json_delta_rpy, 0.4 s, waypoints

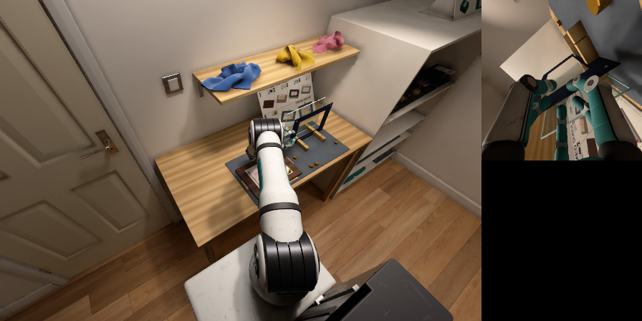R 575 -538 113, 2 -100 -6, 100 2 1, 38, tips 0 -27 147, 25 -8 146, 16 22 147, -16 22 147, -26 -8 147. Base. Head -32 50. Camera 9 144 911, 54 -34 -77, -53 -85 0

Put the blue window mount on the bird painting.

{"arm": {"position": {"x": 0.1, "y": -15.0, "z": 0.4}, "rotation": {"roll": -0.4, "pitch": 0.2, "yaw": -0.2}, "thumb": {"thumb_x": 0.0, "thumb_y": 0.7, "thumb_z": -0.2}, "index": {"index_x": -0.1, "index_y": 0.0, "index_z": 0.2}, "middle": {"middle_x": -0.1, "middle_y": 0.0, "middle_z": 0.0}, "ring": {"ring_x": -0.3, "ring_y": -0.2, "ring_z": 0.1}, "little": {"little_x": -0.1, "little_y": 0.0, "little_z": 0.0}}, "head": {"pan": 0.2, "tilt": 0.0}}
